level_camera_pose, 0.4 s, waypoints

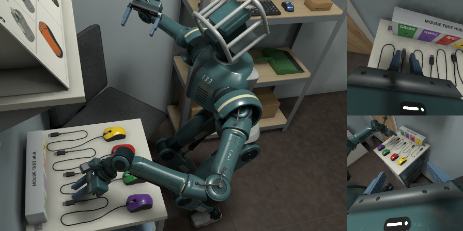R -65 712 1149, -32 57 -76, -93 -6 35, 110. L -213 978 574, -70 70 -16, -23 0 97, 25. Base. Camera 1051, 8 72 69, 99 -10 0
R484678537468557424407494535110 L447744393430570484477500597025 B500500500

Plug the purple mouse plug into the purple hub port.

L441758393430569480472499596025
